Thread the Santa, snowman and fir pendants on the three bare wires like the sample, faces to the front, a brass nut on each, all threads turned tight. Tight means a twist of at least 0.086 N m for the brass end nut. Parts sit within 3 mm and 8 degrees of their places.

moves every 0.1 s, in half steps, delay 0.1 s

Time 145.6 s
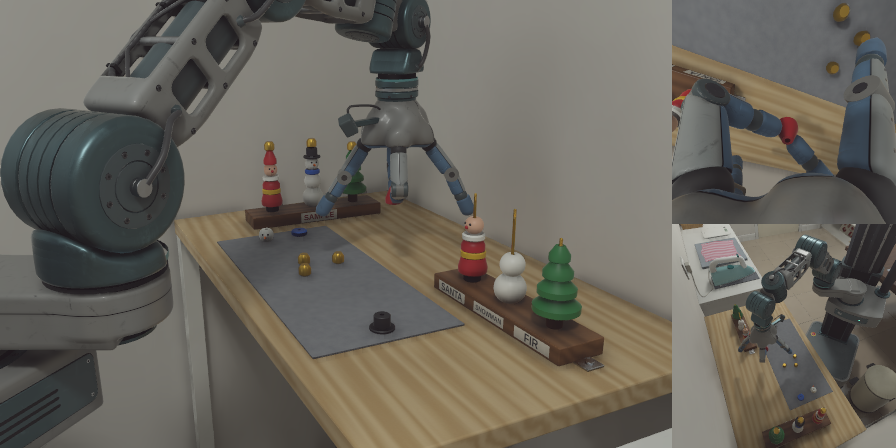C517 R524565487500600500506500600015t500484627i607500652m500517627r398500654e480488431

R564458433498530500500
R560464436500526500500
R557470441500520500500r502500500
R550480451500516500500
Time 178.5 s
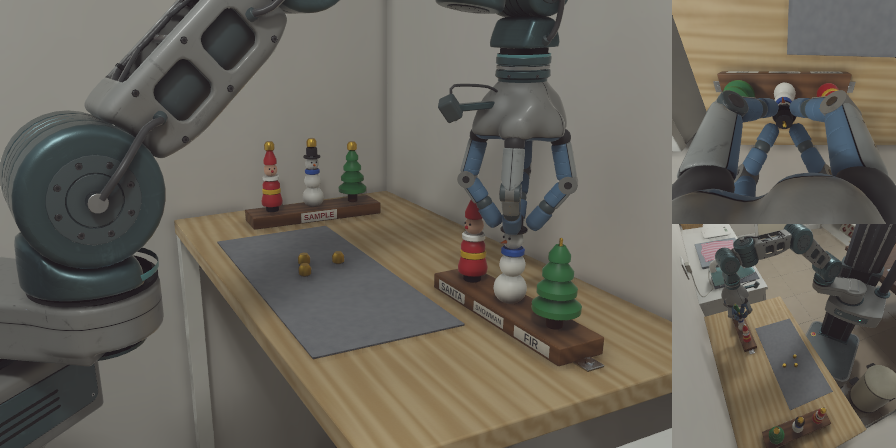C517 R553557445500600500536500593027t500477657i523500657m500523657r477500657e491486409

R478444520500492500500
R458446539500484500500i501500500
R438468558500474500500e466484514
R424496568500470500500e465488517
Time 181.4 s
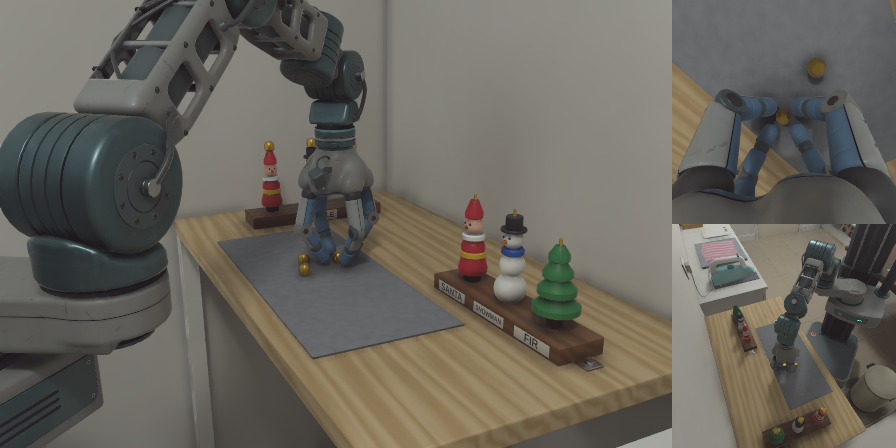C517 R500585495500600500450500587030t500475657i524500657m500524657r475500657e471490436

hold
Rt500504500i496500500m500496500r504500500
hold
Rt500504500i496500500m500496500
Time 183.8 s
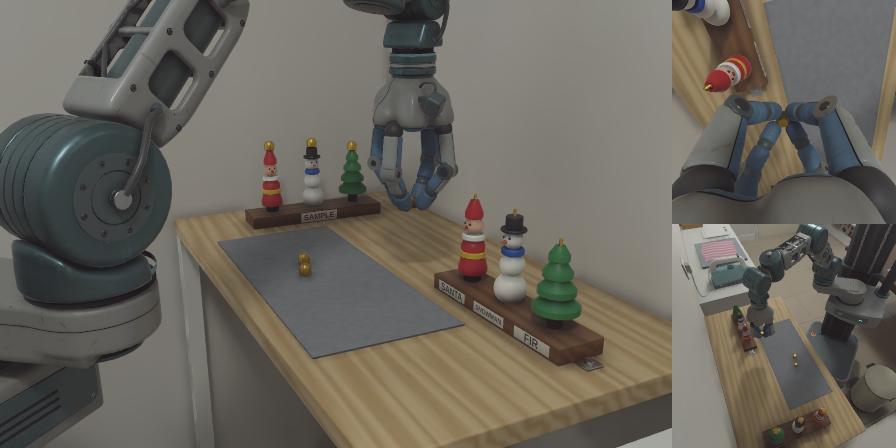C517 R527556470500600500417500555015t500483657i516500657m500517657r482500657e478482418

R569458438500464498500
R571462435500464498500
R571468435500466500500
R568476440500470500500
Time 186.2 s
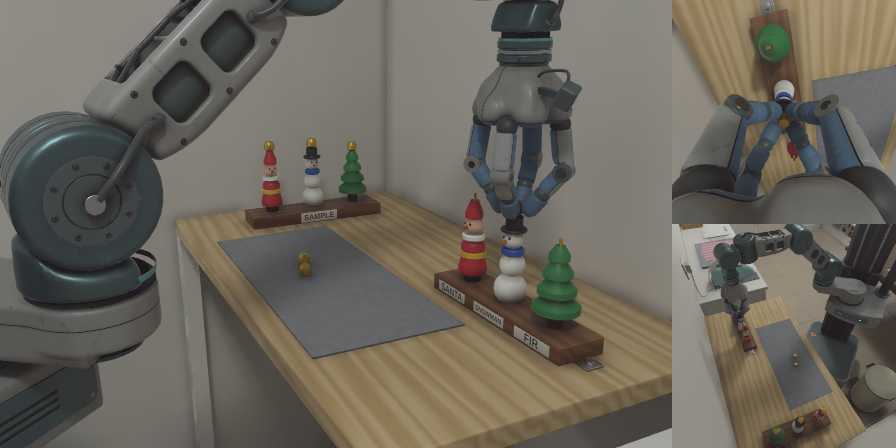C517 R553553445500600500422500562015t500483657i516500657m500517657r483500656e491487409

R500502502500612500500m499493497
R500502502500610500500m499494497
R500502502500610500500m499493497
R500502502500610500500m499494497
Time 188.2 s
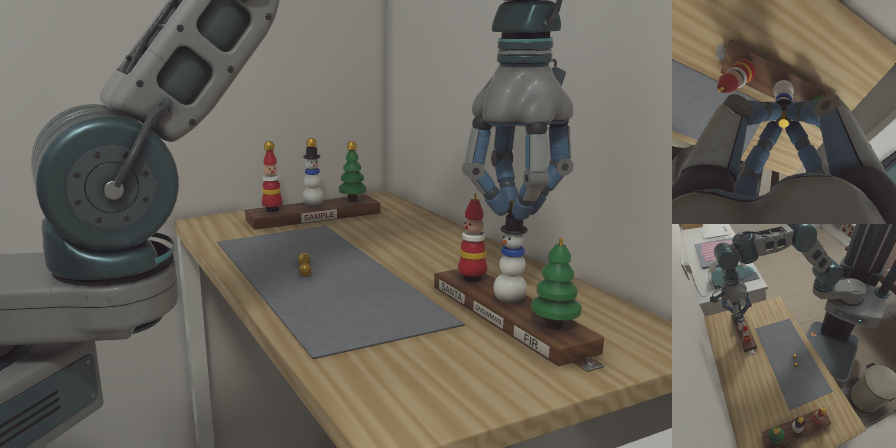C517 R553553445500600500512500401015t500483657i516500657m500517657r483500656e488481415

R500500502500612500500
R500500502500586500500t500502500i497500499m499496499r503500499
R500502502500542500500t500499500i501500500m500499500r501500500
R499500502500512500500t500498500i502500500m500502500r498500500
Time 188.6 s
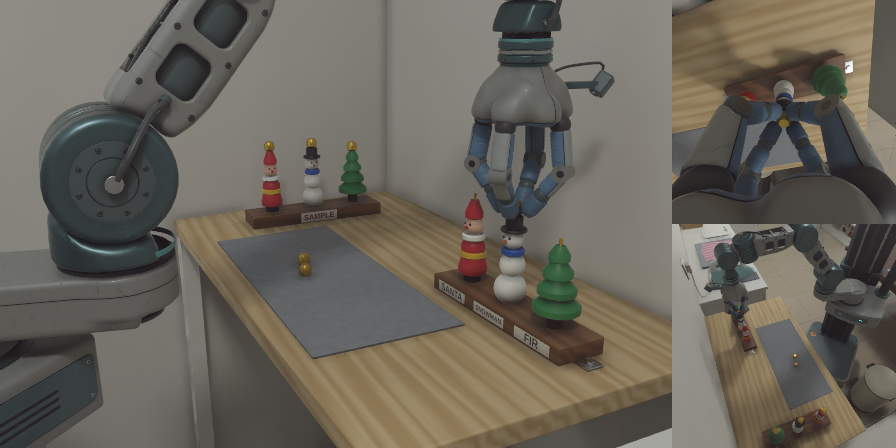C517 R553553445500600500441500419015t500483657i517500657m500517657r483500656e488480417

Rt500496500i504500500m500504500r496500500
R500500500
Rr498500500
Rt500498500i502500500m500502500
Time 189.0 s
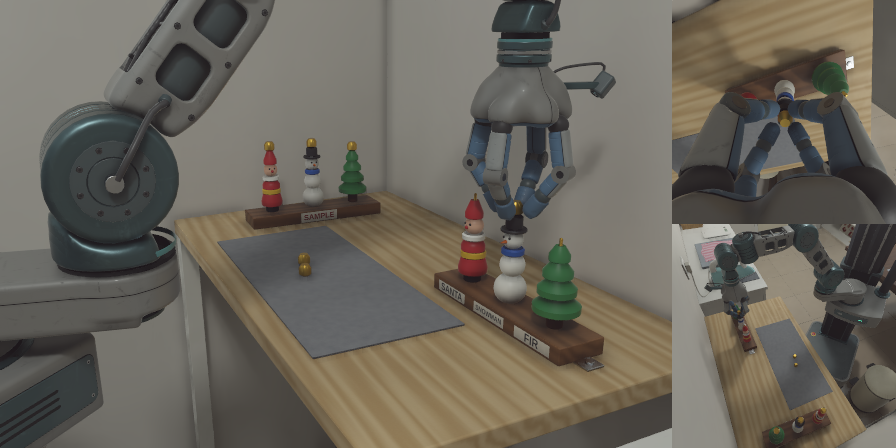C517 R553553445500600500437500423023t500479657i521500657m500521658r479500657e487480417

Rr499500500
R500500500i502500500
Rt500499500m500501500r498500501
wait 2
R500502500
R500504500500492500500
R500504500500456500500
R500502500500416500500e505504488
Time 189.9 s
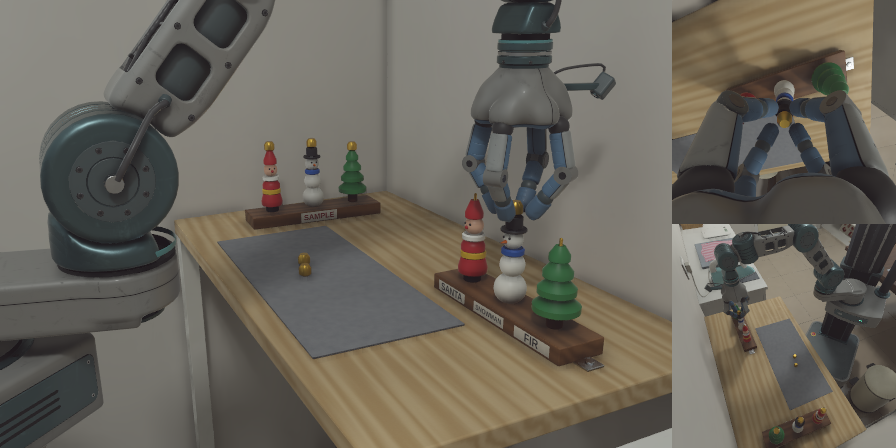C517 R553553445500600500438500421027t500477657i523500657m500523658r477500658e487480417

R500500500500396500500
R500500500500392500500
R500500500500390500500
R500500500500390500500
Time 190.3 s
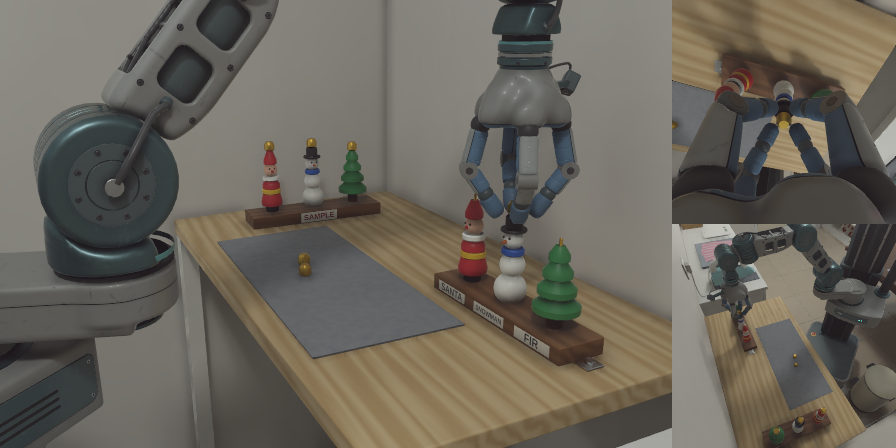C517 R553553445500600500491500400027t500477657i523500657m500523658r477500658e488480415

R500500498500392500500e505508486
R499500502500392500500
R500500500500392500500
R500500500500390500500
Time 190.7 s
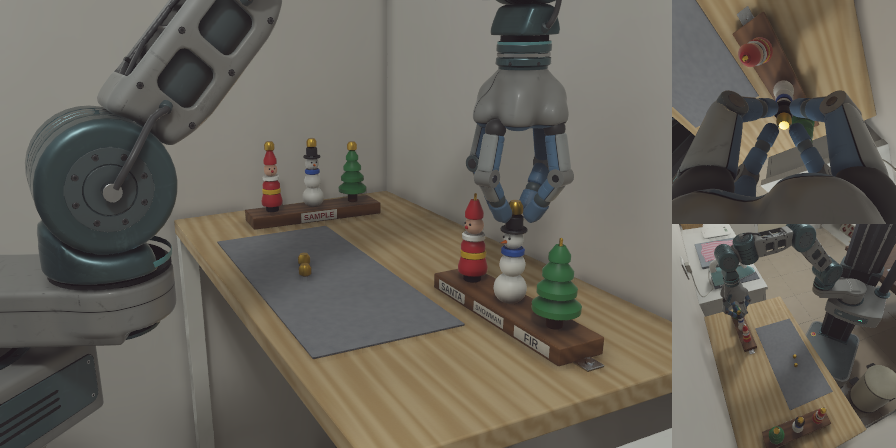C517 R553554445500600500572500431027t500477657i523500657m500523658r477500658e489482413

R500500500500390500500
R500500500500390500500
R500500500500392500500e506510490
R500500500500392500500
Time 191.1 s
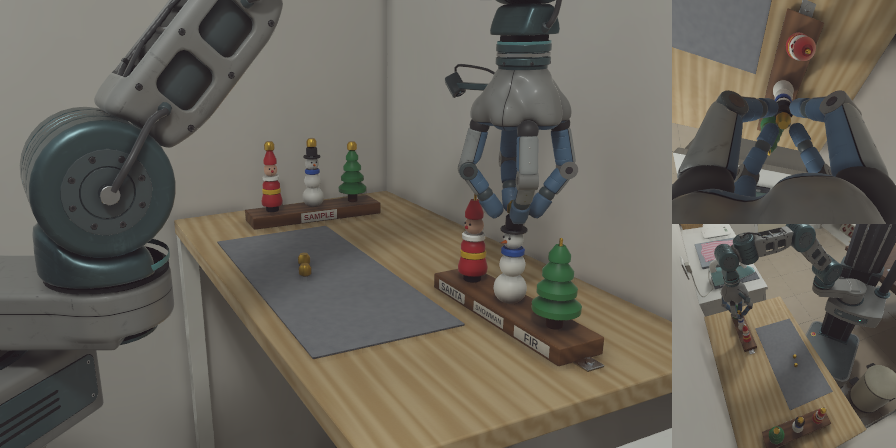C517 R553554445500600500600500503027t500477657i523500657m500523658r477500658e489482412

R500498498500392500500
R500500500498392500500
R500500502498392500500
R500500500500390500500
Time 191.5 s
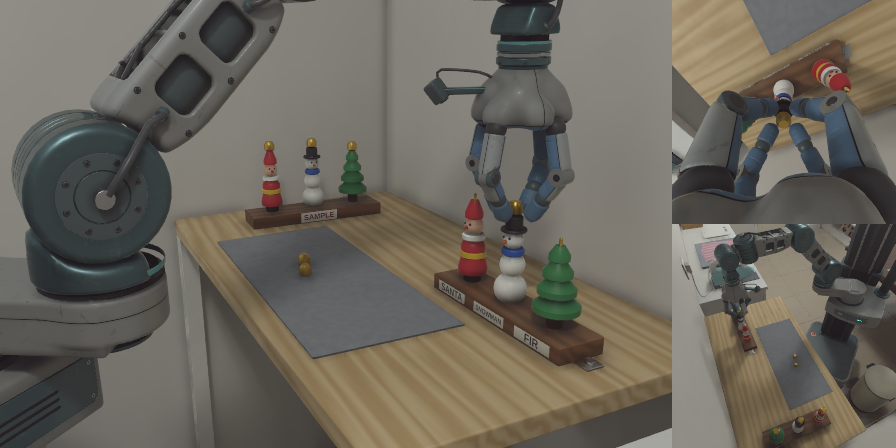C517 R553553445500600500568500573027t500477657i523500657m500523658r477500658e490484411

R500500500500390500500e504510491
R500500500500392500500
R500500500500392500500
R498500500500392500500
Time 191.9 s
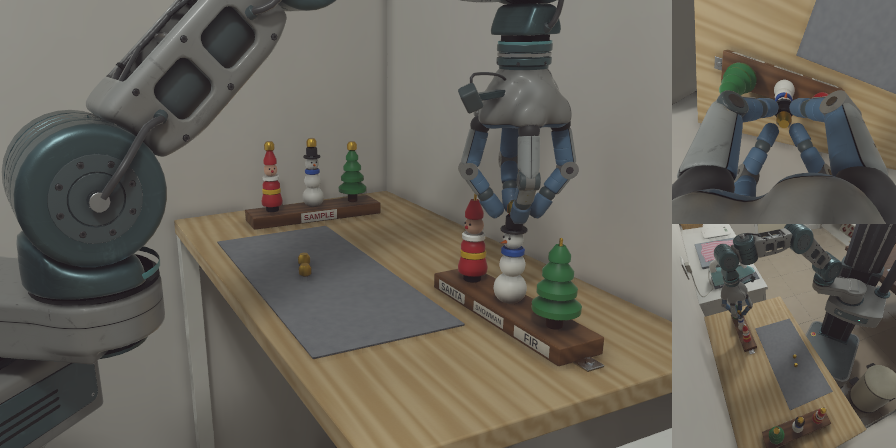C517 R554553445500600500495500600027t500477657i523500657m500523658r477500658e491486410

R498500500500390500500
R500500500500390500500
R500500500500392500500
R500500500500392500500
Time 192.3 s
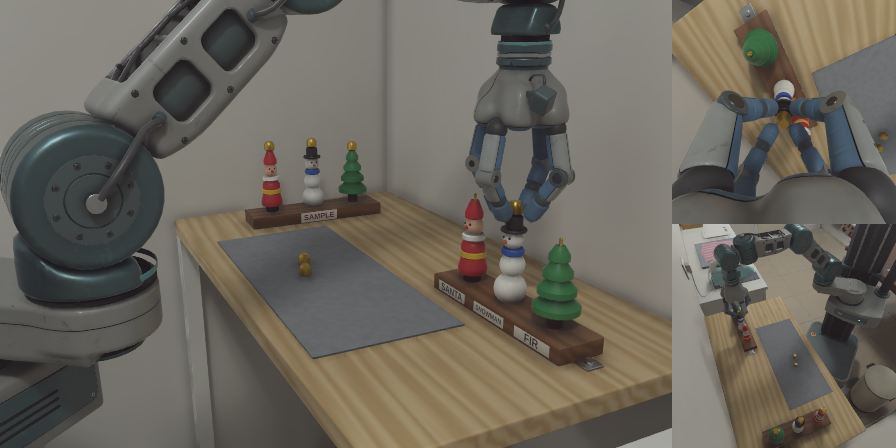C517 R553553445500600500425500567027t500477657i523500657m500523658r477500658e491486409

R500498500500392498500e501512498
R500498500500398498500
R500500500500434500500
hold
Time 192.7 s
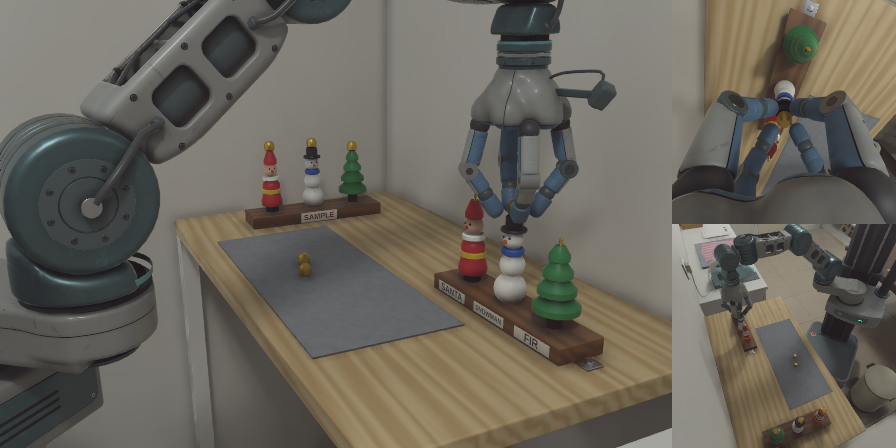C517 R553553445500600500400500496027t500477657i523500657m500523658r477500658e491488408

R500502500500496500500
Rt500504500i496500500m500495500r505500500
hold
Rt500505500i496500500m500495500r505500500
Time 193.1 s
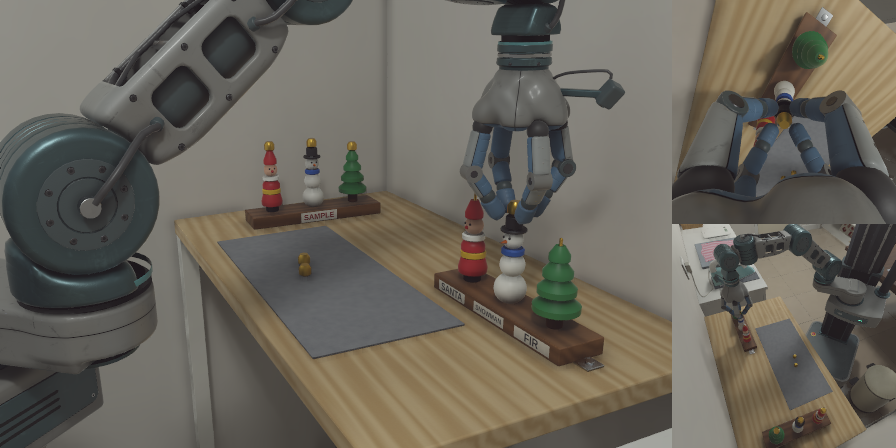C517 R553554445500600500401500484025t500478657i522500657m500522658r478500658e491488408

Rt500505500i496500500m500495500r505500500
Rt500505500i496500500m500494500r505500500
Rt500499500i496500500m500500499r501500499
Rt500502499i497500499m500495498r504500498
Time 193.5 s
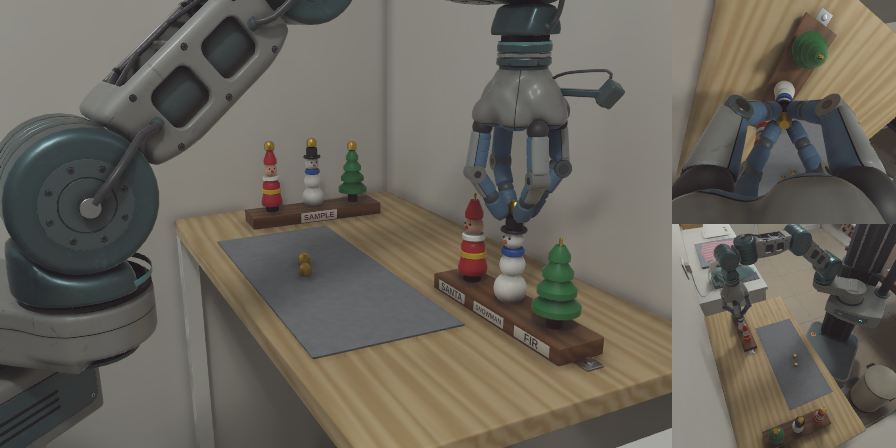C517 R553553445500600500401500485015t500483658i518500658m500518659r483500658e491488408

Rt500506497i493500496m500491495r509500495
Rt500508496i490500494m500487494r512500494
Rt500506497i492500496m500490495r509500496
hold
Rt500505498
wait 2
R500498502500544500500
R500498502500588500500
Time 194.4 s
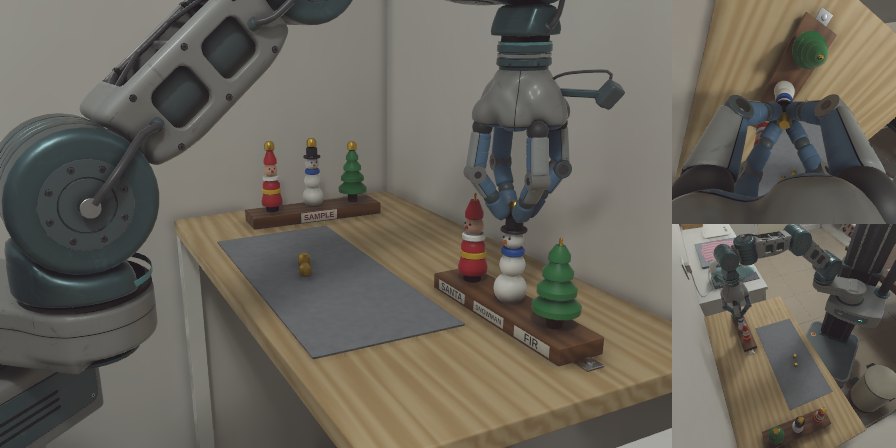C517 R553554445500600500401500488014t500484657i517500657m500517658r484500657e491488408

R500498500500608500500
R500498500500610500500t500506497i490500495m500489494r510500495e500498502
R500498500500610500500t500507496i489500494m500488494r512500494
R500498500500608500500t500508496m500487494
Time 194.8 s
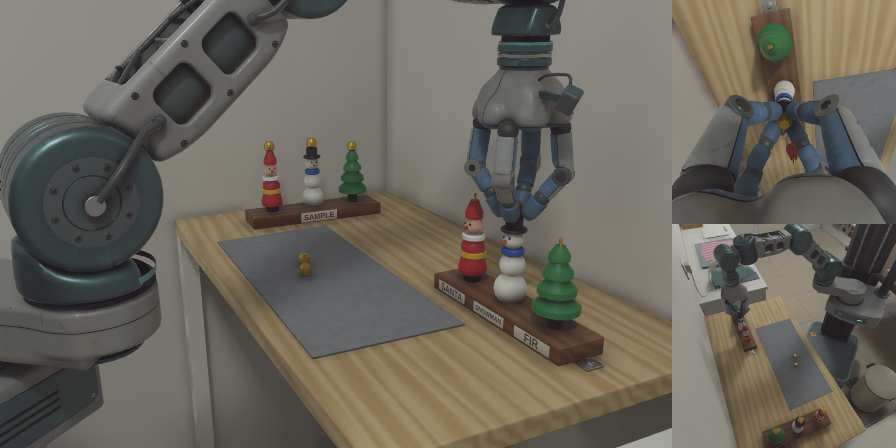C517 R553554445500600500415500552014t500484657i517500657m500517658r484500657e491487409

R499498502500608500500
R499498502500610500500
R499498502500610500500e499498502
R500498502500608500500
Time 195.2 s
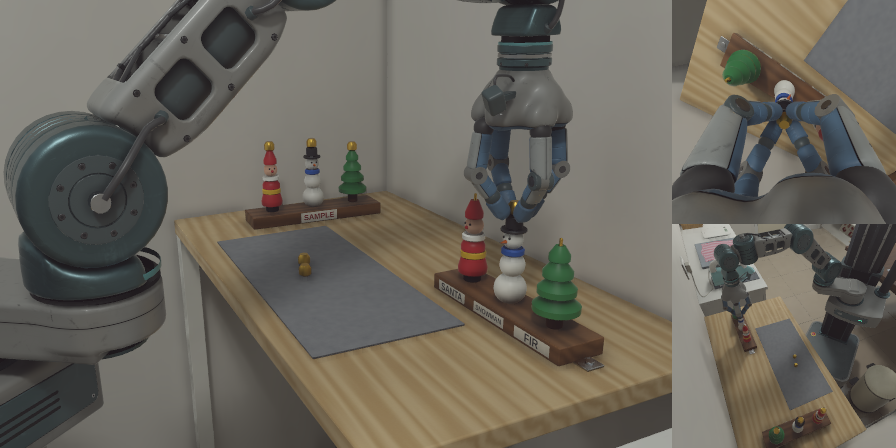C517 R553554445500600500477500597014t500484657i517500657m500516658r484500657e490485410

R500498500500608500500
R500498502500608500500
R500498502500608500500
R500498502500610500500
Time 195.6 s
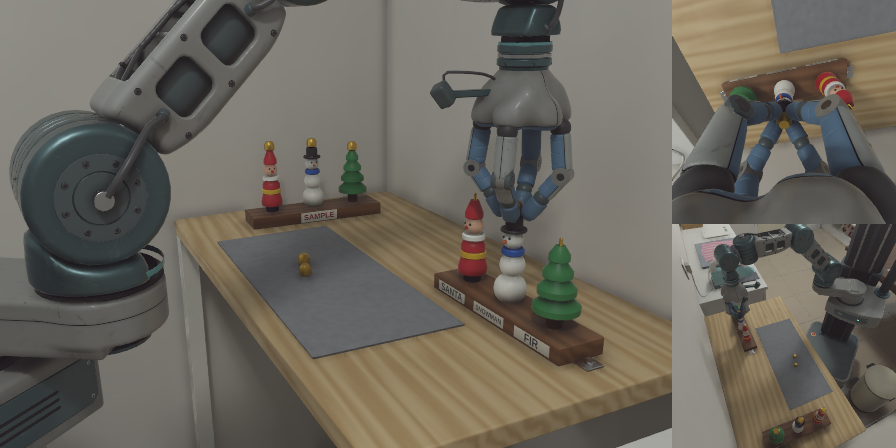C517 R553554445500600500561500579014t500484657i517500657m500516658r484500657e490484411

R499498502500610500500e498496500
R500498502500608500500
R500498502502608500500
R500498502502610500500
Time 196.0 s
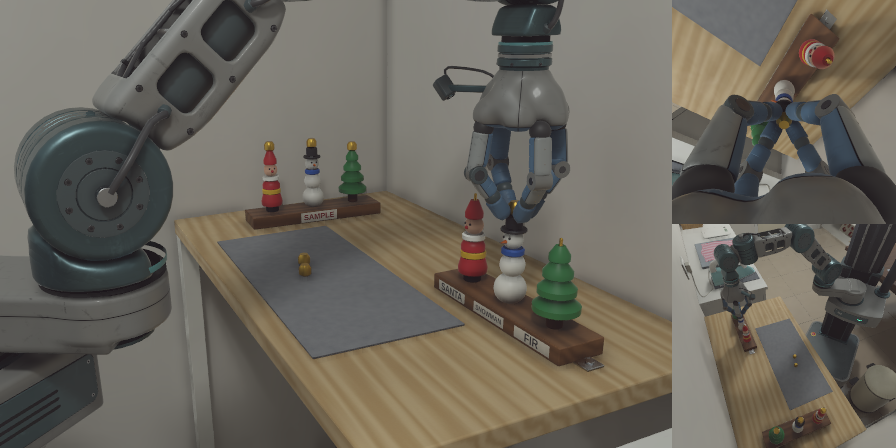C517 R553554445500600500599500512014t500484657i517500657m500516658r484500657e490483412

R500498502500608500500
R500498502500608500500
R500498502500610498500e497498503
R500498502500610498500
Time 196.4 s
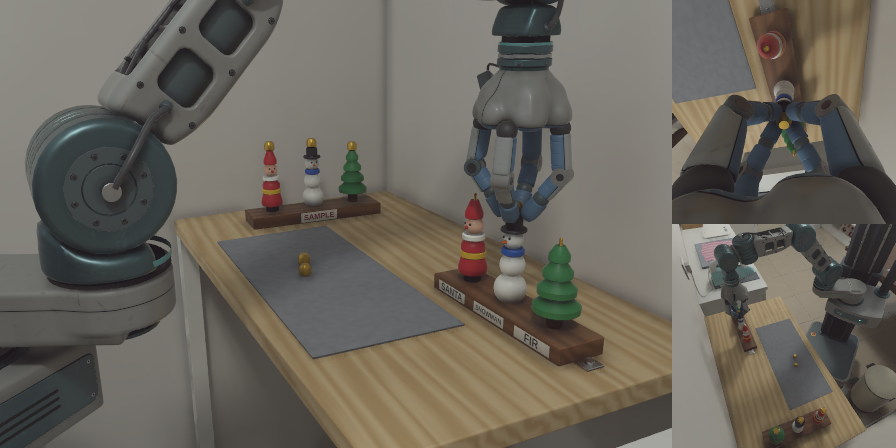C517 R553554445500600500578500437014t500484657i517500657m500516658r484500657e489482413

R500498502500608500500
R500498502502608500500
R500498502502608500500
R500498502500610500500
